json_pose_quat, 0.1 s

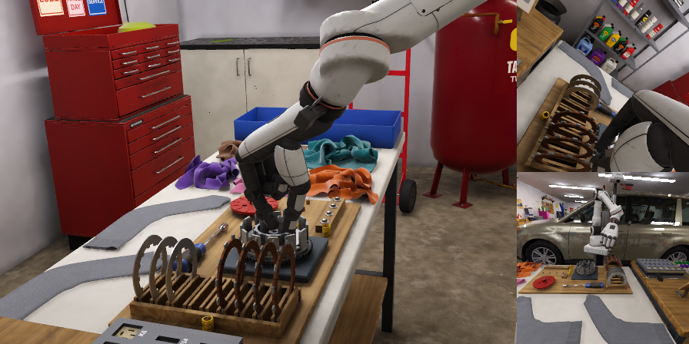R 509 280 166, -2 -13 -99, 100 8 -3, 0, tips 22 52 176, 23 81 178, 9 62 105, -14 57 94, -31 55 85. Base. Camera 11 933 506, 61 -74 -30, -78 -63 -4
{"arm": {"position": [0.509, 0.280, 0.166], "rotation": [0.038, 0.675, 0.735, -0.054], "gripper": 0.000, "thumb": [0.022, 0.052, 0.176], "index": [0.023, 0.081, 0.178], "middle": [0.009, 0.062, 0.105], "ring": [-0.014, 0.057, 0.094], "little": [-0.031, 0.055, 0.085]}, "base": [0.000, 0.000, 0.000]}

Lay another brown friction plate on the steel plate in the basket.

{"arm": {"position": [0.489, 0.307, 0.153], "rotation": [0.113, 0.612, 0.782, -0.037], "gripper": 0.001, "ring": [-0.014, 0.057, 0.093], "little": [-0.030, 0.055, 0.085]}}
